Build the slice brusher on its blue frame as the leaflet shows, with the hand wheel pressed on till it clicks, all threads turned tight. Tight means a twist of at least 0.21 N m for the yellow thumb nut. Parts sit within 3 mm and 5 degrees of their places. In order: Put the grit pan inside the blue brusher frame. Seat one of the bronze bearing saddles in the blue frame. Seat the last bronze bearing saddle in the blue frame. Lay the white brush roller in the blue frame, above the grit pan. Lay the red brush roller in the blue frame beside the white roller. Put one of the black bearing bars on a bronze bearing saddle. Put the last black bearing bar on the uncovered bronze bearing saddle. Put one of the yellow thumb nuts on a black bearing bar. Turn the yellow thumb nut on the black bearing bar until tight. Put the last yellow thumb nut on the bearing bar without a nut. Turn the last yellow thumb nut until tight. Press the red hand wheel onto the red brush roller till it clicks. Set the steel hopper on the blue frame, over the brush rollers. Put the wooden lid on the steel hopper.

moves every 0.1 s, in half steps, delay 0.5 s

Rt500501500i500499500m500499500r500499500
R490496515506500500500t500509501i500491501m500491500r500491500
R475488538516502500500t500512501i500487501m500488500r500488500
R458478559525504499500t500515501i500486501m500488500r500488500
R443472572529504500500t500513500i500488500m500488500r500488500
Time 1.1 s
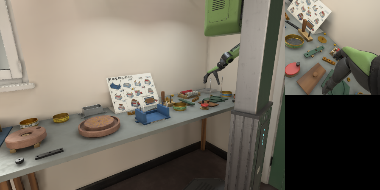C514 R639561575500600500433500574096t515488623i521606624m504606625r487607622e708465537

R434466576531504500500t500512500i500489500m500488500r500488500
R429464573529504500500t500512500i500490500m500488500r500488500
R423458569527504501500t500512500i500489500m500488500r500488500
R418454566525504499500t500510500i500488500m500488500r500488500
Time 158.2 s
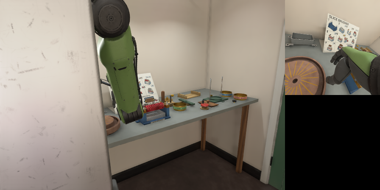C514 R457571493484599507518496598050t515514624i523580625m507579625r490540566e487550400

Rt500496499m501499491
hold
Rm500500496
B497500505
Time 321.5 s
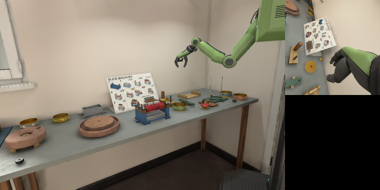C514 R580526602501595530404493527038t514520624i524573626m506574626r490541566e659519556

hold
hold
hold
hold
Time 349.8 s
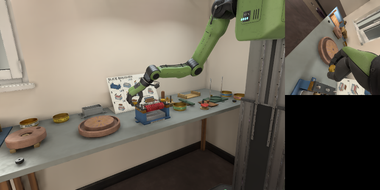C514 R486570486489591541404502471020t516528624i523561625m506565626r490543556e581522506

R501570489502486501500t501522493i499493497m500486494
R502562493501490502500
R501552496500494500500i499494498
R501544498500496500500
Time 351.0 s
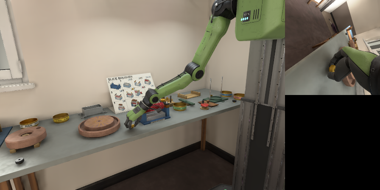C514 R481602475474588541419503441019t515528624i524560624m506565626r490543556e576526487

R501500502
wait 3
R498502501t500511497i499497499m500493497
Rt500501500i500499500m500499500
R500502500t500499500i500502500m500501500
Rt500498500i500504500m500503500
Rt500497499i500505500m500504499
Rt500493499i501512501m500509499r500499502
Rt500490500i501518501m500510499r500499505
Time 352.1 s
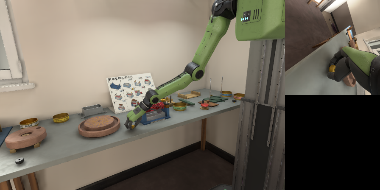C514 R481602475474588541419503441020t515528624i524560624m506565626r490543556e575526486

Rt500493501i500520502r500499505
Ri500517501m501503500r500499506
Ri500513501r500499505
Rr500499504
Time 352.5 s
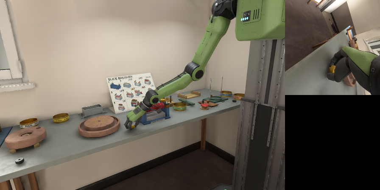C514 R481603475474588541419503441025t515525624i523561623m506568626r490543556e575526486

Rt501501500
Ri502503500
R499500502i502502500
R495490505502502499500i502501501
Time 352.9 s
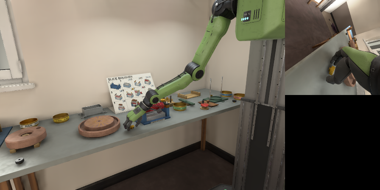C514 R481602475474588541419503441048t514516624i523580625m506578625r490541563e576526487

R488482508i502499501
R475480507502504499500i500495500
R466486503500504500500i499494500
R466492497
R477498490i499497500
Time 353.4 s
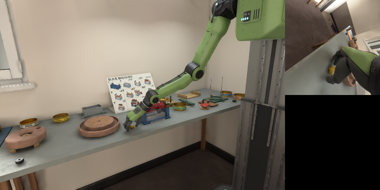C514 R481602475474588541419503441049t515516625i523583625m507577625r490540566e576526487

R491500488500498500500
R501500489
R507500488500498500500
R508498485500498500500
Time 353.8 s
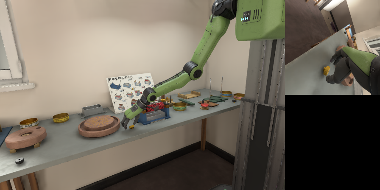C514 R477599476475587542418503443047t515517624i524580626m507577625r490540566e572524486

R508500485500498500500
R507500488500498500500
R506500490500498500500
R506498490500498500500
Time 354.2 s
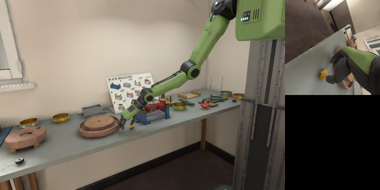C514 R474599474475587542418503443046t515517625i523577626m507577625r490540566e569523484

R506498490500498500500
R504494491
R504484493
R503478495498502499500
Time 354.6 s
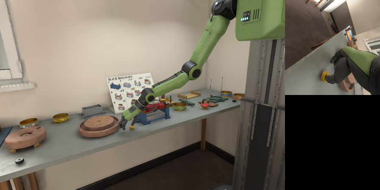C514 R475599471474588541419503442046t515517625i523577626m507577625r490540566e571524483

R504484501496508499500
R504492505491514496500
R506496509486520495500
R506494509482526496500
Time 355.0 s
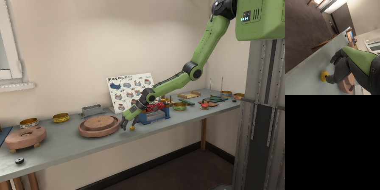C514 R476598469474588540420503440046t515517624i523577626m507577625r490540566e572525483

R509494510480528495500
R509492510480528495500
R509492510481530497500
R507492511481530497500
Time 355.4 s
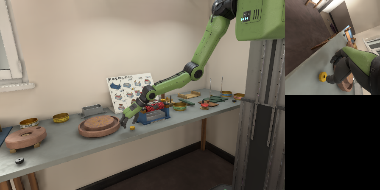C514 R477595469477589539417502444046t515517625i523577626m507577625r490540566e573525485

R506492509481530497500
R506492509481530497500
R506490509482530496500
R506490509482528496500
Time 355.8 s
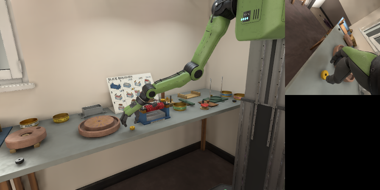C514 R479594471486594530408499461046t515517625i523577626m507577625r490540566e574525487

R506490509483526498500
R504492507485524500500
R504494507489518499500
R503496503493512498500
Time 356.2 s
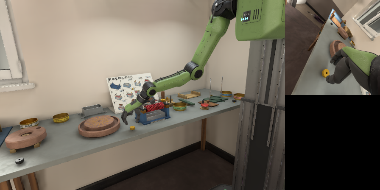C514 R481592472494598517401496485046t515517625i523577626m507577625r490540566e576525490

R501498502498506499500
hold
R500500500
hold
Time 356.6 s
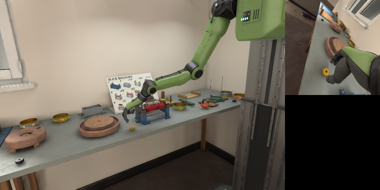C514 R482591473497600507400497502046t515517625i523577626m507577625r490540566e577525492

hold
hold
hold
hold
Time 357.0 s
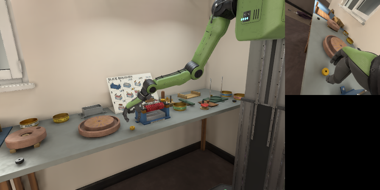C514 R483590474498600504400498508046t515517624i523577626m507577625r490540566e577525492

hold
R496520499499500498500
R491542498499500496500
R493550496499498496500
R496544499
R500534500
R502526501498498501500
R502514499
R500504500500500500500
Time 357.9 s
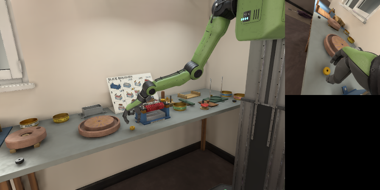C514 R482594474500600504400499508046t515517625i523577626m507577625r490540566e575525490

hold
hold
hold
hold
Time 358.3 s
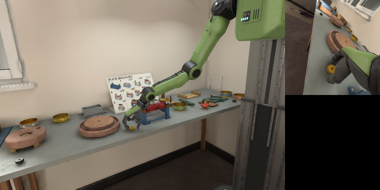C514 R482602474500600503400500507046t515517624i523577626m507577625r490540566e572524487

hold
hold
hold
Rt500505500i500494500m500495500
hold
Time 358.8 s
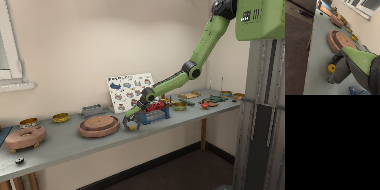C514 R482603474500600503400500507046t515517625i523577626m507577625r490540566e571524486

Ri500494500m500495500
Rt500504500i500494500m500495500
Rt500504500i500494500m500495500
Rt500504500i500494500m500495500
Rt500505500i500494500m500495500
Rt500505500i500493500m500495500
Rt499500500i500499500m500495500
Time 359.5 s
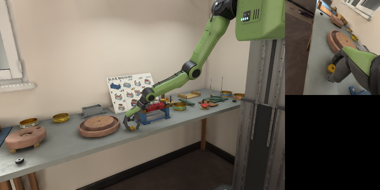C514 R482603474500600503400500507035t515521625i523570626m506572625r490540566e571524486

Rt500509498i499495498m500497499
Rt502519495i499492497m499494497r500500497
Rt502523493i499490496m499493496
Rt502521494i499491497m500492496r500500497
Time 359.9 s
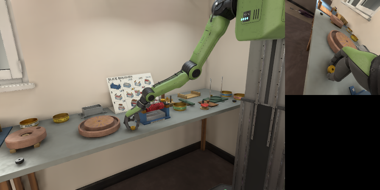C514 R482603474500600503400500507025t515525625i524564626m506566625r490540566e571524486

Rt502520494i498489497m500490496r500500497
Rt502520494m500489496
Rr500500497
hold
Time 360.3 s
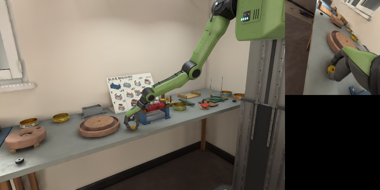C514 R482603474500600503400500507022t515527624i524562626m506565625r490540564e571524486

R498488501500502500500r500501497
R494466502500504500500
R492438502500508500500
R495414504500512500500r500501499
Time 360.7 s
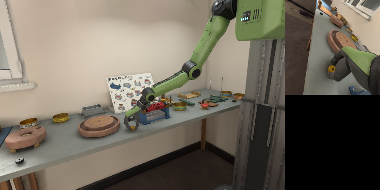C514 R482603474500600503400500507021t515527624i524561626m506565625r490540560e571524486

R501400510500518500500
R508396523499526498500t503523493i498489496m499489496r500501499
R515402533499532498500i498488496m499488496r500501499
R518412545499536498500
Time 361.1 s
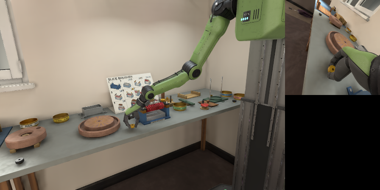C514 R481598474500600503400500509021t515527624i524561626m506565625r490541557e572524488

R523430556501538498500t502524492
R528448565502538499500
R530468573504538501500
R532486578504536501500
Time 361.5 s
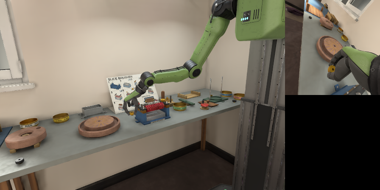C514 R482578477501600503403501524021t515527624i524561626m506565625r490542556e575523495

R528504573504532501500
R523520562502526501500
R515528541500516500500
R507530519
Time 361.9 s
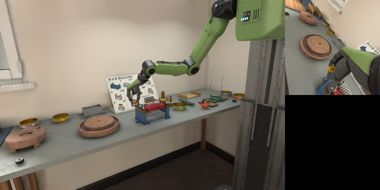C514 R487564489502600503413500549020t516527624i524561626m505565626r490543556e576520505

R503524503498502499500
R502514499
R500506500
hold
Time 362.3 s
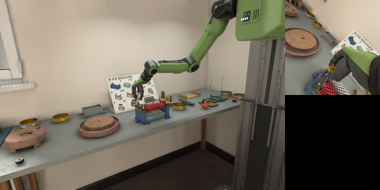C514 R493567503502600504425499567020t516527624i524561626m505565626r490543556e579516515

hold
hold
R499500498501506496500
R495502497499516488500
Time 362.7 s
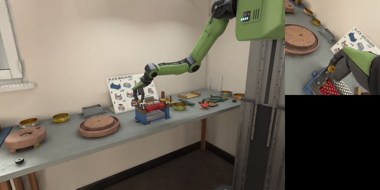C514 R493570504503600503426500567020t516527624i524561626m505565626r490543556e580517514

R495504495498518486500
R497508497
R500510500499500496500
R502508501500496500500
R502508501500496500500
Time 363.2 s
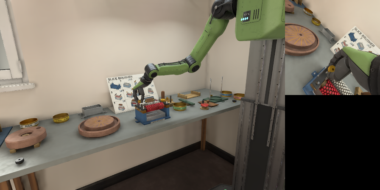C514 R493571504505600503428501569020t516527624i524561626m505565626r490543556e577517512

R502510499500496500500
R499510498
R499510498500498500500
R500512500500498500500
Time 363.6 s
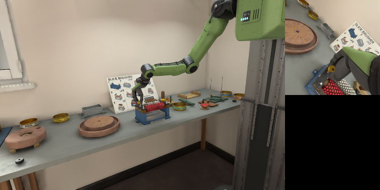C514 R493572503511599502432506573020t516527624i524561626m505565626r490543556e575518509

R500512500500496500500m500488494
R502508499
hold
hold
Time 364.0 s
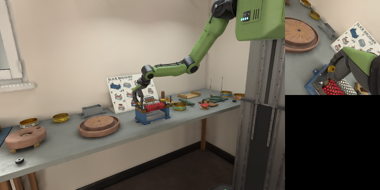C514 R493574503510599502431506572020t515528624i524561626m505565626r490543556e576518509

Rt501523493m501489496
R502502501498508501500t501521493i498490496m501490496
R507498504491544506500t500520494
R510494506484584511500m499491497
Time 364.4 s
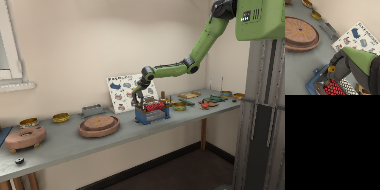C514 R493576503510599502429506570020t516527624i524560626m505564625r490543556e576518509

R510494506485608506500i497490497
R507496502491604498500t500519495
R506496498497568497500
R506496498499528498500
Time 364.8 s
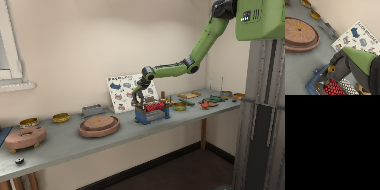C514 R493575504508600498437506578021t516527624i525561625m507565625r490543556e576518509

hold
R505496496499502498500t500519494i498490497
Rm500492497
hold
